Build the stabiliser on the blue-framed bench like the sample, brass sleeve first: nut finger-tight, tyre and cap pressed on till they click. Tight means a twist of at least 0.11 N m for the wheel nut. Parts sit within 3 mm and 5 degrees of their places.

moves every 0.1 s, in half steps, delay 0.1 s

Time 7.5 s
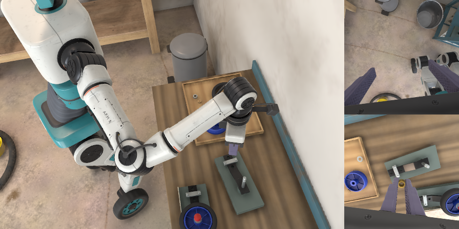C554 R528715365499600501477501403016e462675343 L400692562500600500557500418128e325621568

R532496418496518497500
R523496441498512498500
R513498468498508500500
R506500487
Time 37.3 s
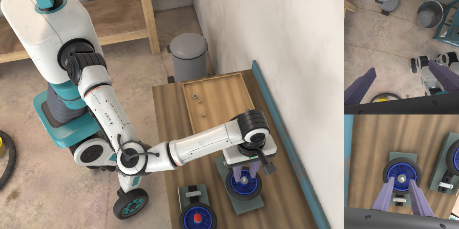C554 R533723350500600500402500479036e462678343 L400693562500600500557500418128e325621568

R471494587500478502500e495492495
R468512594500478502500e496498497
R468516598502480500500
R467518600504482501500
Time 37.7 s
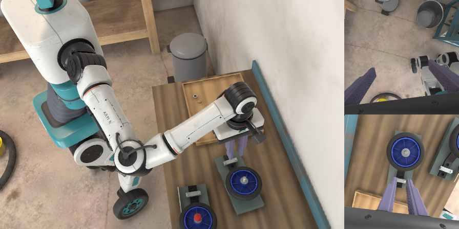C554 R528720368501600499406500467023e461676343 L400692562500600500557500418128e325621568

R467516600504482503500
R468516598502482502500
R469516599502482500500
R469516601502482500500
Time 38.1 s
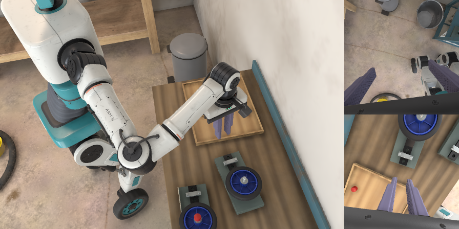C554 R520724390500600499411500454023e464673344 L400692562500600500557500418128e325621568

R469516601502482500500
R469516601504482501500
R469518599504480501500
R469518599502478500500
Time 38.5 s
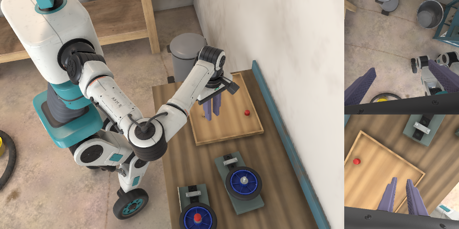C554 R514727411500600499418500443023e473661349 L400692562500600500557500418128e325621568

R469518599502476500500
R470520597504474501500e551438578
R470524593504476501500e547458580
R473528589504484501500e544460589
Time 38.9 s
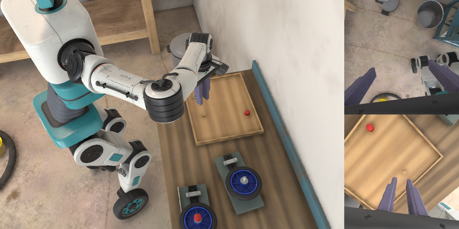C554 R507731432500600499430499429023e485643364 L400692562500600500557500418128e325621568

R476530581e535452596
R485530559e523468576
R493528531
R500518514
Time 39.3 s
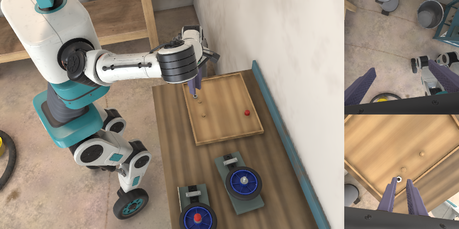C554 R501738448500600499435499424023e493634383 L400693562500600500557500418128e325621568

hold
hold
hold
R500500500
R500502500
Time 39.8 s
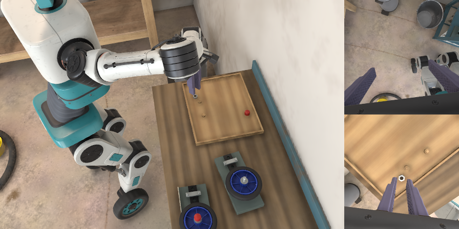C554 R501740450500600500435500424023e494635385 L400692562500600500557500418128e325621568

R500512500
R500526500498498500500e505498519
R500534500500496500500e506496529
R500536500500496500500e507500523
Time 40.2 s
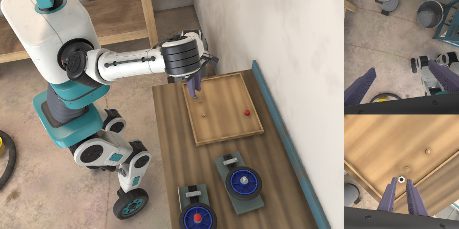C554 R501744450500600500436500423023e494635387 L400693562500600500557500418128e325621568

R500532498e508508517
R502524498
R500512500
hold
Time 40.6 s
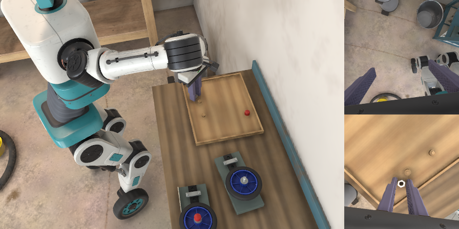C554 R501750450500600500437500423023e496636391 L400692562500600500557500418128e325621568

hold
R502500500500500500489
hold
hold
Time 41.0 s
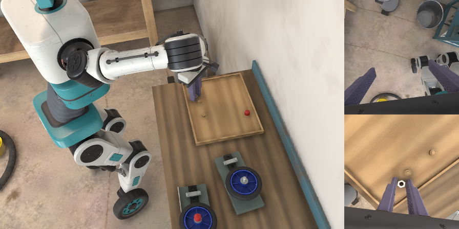C554 R501750450500600500437500423023e496636391 L400692562500600500557500418128e325621568

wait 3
R500500500500500500494
hold
hold
R500480500
R500456498
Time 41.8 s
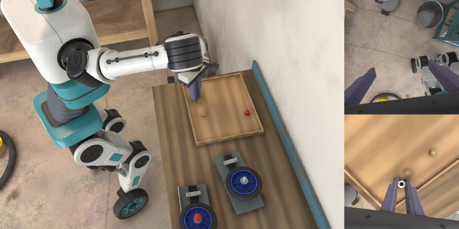C554 R501750450500600500437500423016e496636392 L400692562500600500557500418128e325621568

R501432490
R507416479
R514414458
R521424436
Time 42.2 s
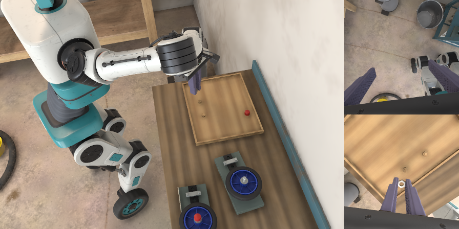C554 R502736448500600500437500423016e492631384 L400693562500600500557500418128e325621568

R526442417498494500500
R530460405498488500500e456554403
R531476399498486500500e455578409
R533488396496488499500e455602419
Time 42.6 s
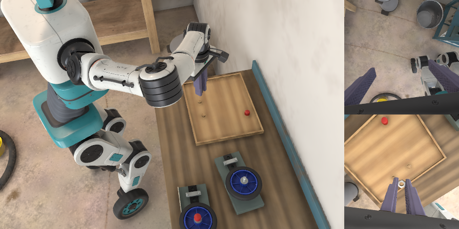C554 R507723432500600501440501420016e482637362 L400693562500600500557500418128e325621568

R533496396496488499500
R535502396496490501500
R533504396496490501500
R532504393496490499500e462590486
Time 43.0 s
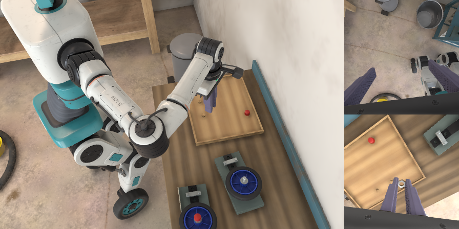C554 R515721410500600502448502415016e472665348 L400692562500600500557500418128e325621568

R532504391496492499500e466536485
R532502391494492499500e472506484
R534500394496490499500e476496484
R536500394496490499500e481500489
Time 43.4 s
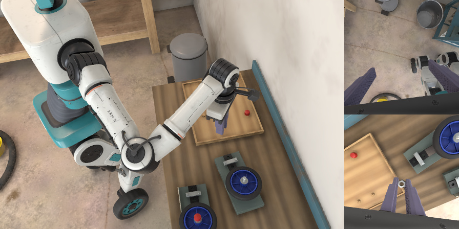C554 R522721385500600501455501411016e463678344 L400693562500600500557500418128e325621568

R536500394496492499500e489502494
R534502394496492499500e491498495
R531502397498490500500
R530500405498492500500
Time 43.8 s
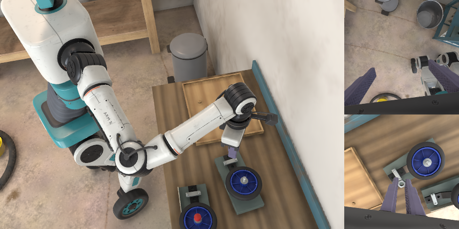C554 R529721365500600501460501408016e461678343 L400692562500600500557500418128e325621568

R525500427496494499500
R517500450
R510500473496498497500
hold
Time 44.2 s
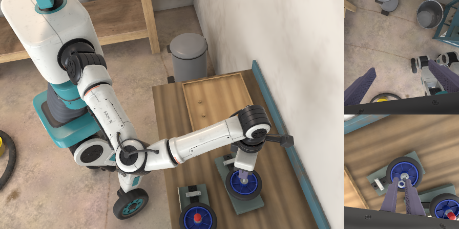C554 R534721350499600501465501406016e462676343 L400692562500600500557500418128e325621568

hold
hold
R500510500
R500520500
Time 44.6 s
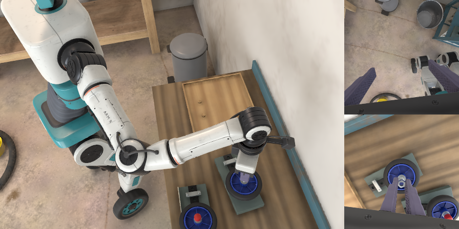C554 R534721348501600500465500406016e462676343 L400692562500600500557500418128e325621568

R500522500
R500520500
R500520500
R500520500
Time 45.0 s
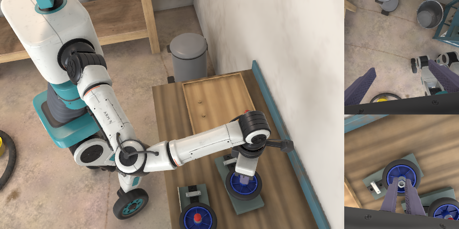C554 R534726348500600500465500406016e461677343 L400692562500600500557500418128e325621568

R500512500
hold
hold
R500504500500546500500
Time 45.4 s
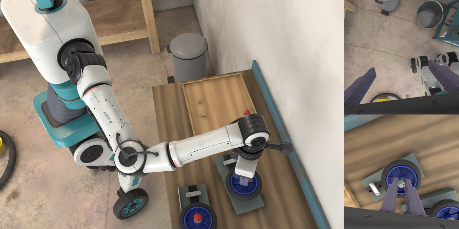C554 R534728349500600500465500406016e461677343 L400692562500600500557500418128e325621568

R500504500500590500500
R500504500502606500500
R500502500502610500500
R500502500500610500500
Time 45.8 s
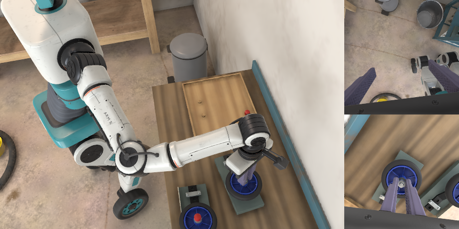C554 R534728348500600500417500445016e461678343 L400693562500600500557500418128e325621568

R500502500500610500500
R502502500502610500500
R502502500500608498500
R502502500500608498500
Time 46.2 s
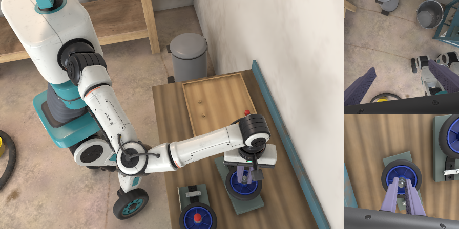C554 R534728348499600500403499524016e462680344 L400692562500600500557500418128e325621568

R502502500500608498500e498498498
R502502500500608500500
R502502500500608500500
R504502501500608498500
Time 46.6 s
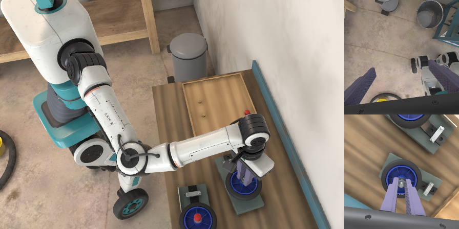C554 R534728348499600500451500587016e462680344 L400693562500600500557500418128e325621568

R504502501500608498500e498502500
R504502499500608498500e497490495
R504502499500608500500
R504502499500608500500
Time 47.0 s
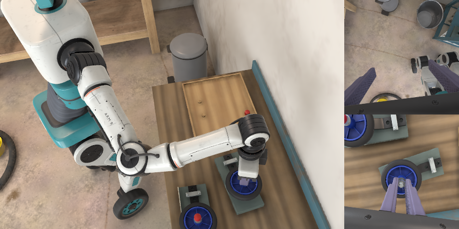C554 R534728349500600500529500596016e462680344 L400692562500600500557500418128e325621568

R504502499498608498500
R502502498498610498500e497496495
R502502498500608500500
R502502498500608500500
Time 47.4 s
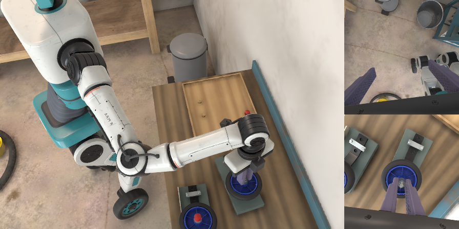C554 R534728349500600500590500544016e462681344 L400693562500600500557500418128e325621568

R502502498500608500500
R503500496500608500500e498494498
R502500498500608500500
R500500498500608500500
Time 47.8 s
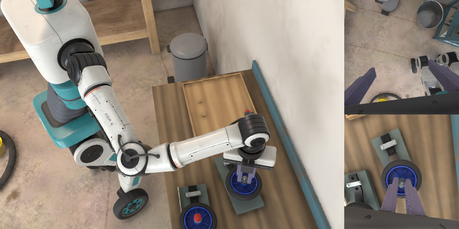C554 R534728349500600501594500465016e462681344 L400692562500600500557500418128e325621568

R500500498500602500515
R500500498500564502509
hold
R500500498500502500500
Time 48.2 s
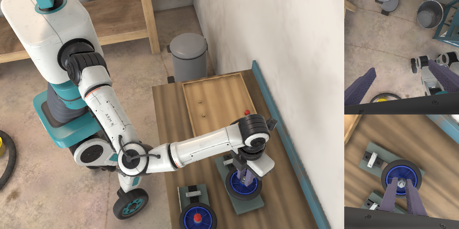C554 R534728349500600500558500419030e462682345 L400692562500600500557500418128e325621568

hold
hold
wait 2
R498504502500484500500
R498506502500464500500
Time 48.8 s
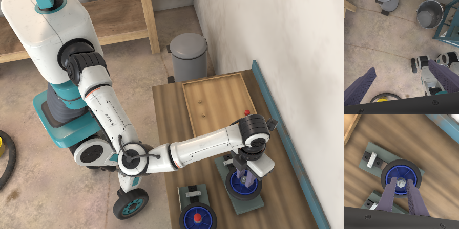C554 R534728348500600500558500419025e462682345 L400692562500600500557500418128e325621568

R500504500500436500500
R500500500500412500500
R500500500500400500500
R500500500500396500500e495484493
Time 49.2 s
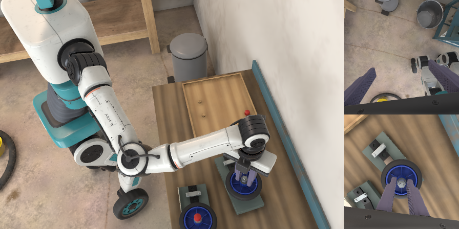C554 R534729349500600500588500453025e462681344 L400692562500600500557500418128e325621568

R500500500500396498500
R500500500500396498500
R502500500500396500500
R502500500498396500500
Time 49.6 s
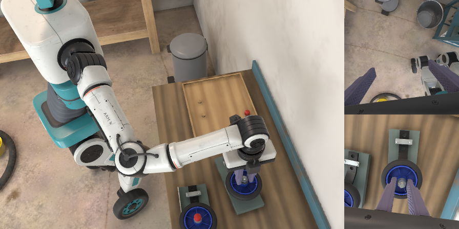C554 R534729349500600500596500529025e461679343 L400692562500600500557500418128e325621568

R500500500500396500500
R498500500500396500500
R500500500500396500500
R500500500500396500500
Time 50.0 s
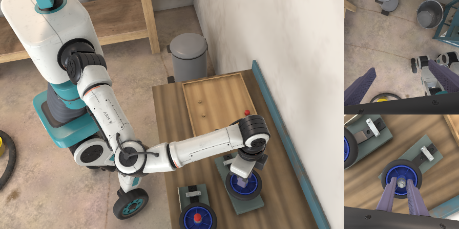C554 R534729349500600500547500588025e461677343 L400692562500600500557500418128e325621568

R500500500500396500500
R500500500500398498500
R500500500500398500500
R500500500500396500500
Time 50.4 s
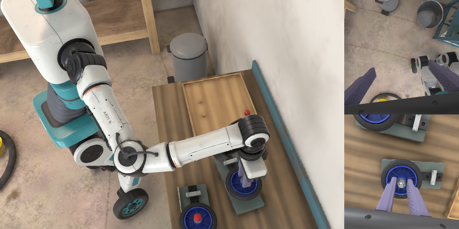C554 R534729349500600500471500596025e460677342 L400692562500600500557500418128e325621568

R500500500500396500500
R500500500500396500500
R500500500500396500500e499486496
R500500500500396500500
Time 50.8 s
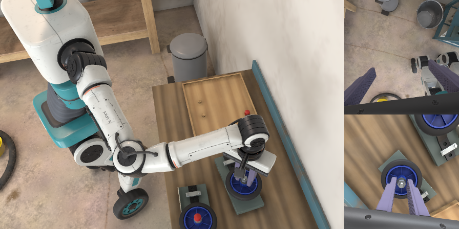C554 R534729349500600500412500548025e460676342 L400692562500600500557500418128e325621568

R500500500500396500500
R500500500500396500500
R500500500500396500500
R500500500500396500500
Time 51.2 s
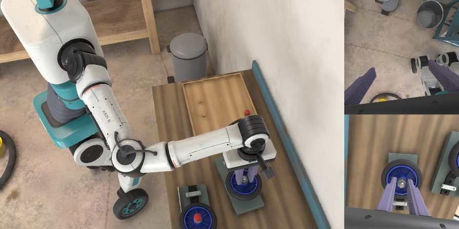C554 R534729349500600500404500471025e460674342 L400692562500600500557500418128e325621568

R500500500498398500500
R500500500498404500500
R500500500500440500500
R500500500500478500500
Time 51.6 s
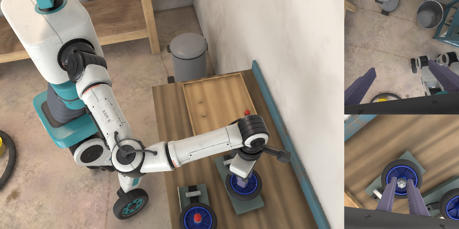C554 R534729349500600500450500413025e460674341 L400692562500600500557500418128e325621568

hold
R500500500500502500487
hold
hold
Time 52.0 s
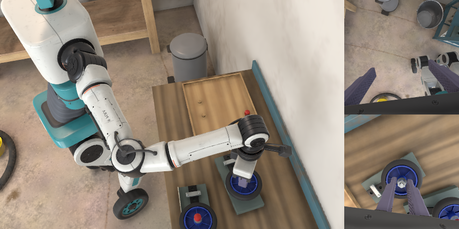C554 R534729349500600500459500409025e460674341 L400692562500600500557500418128e325621568

hold
R500500500500506500500
R500500500500544500493
R500500500500586500504
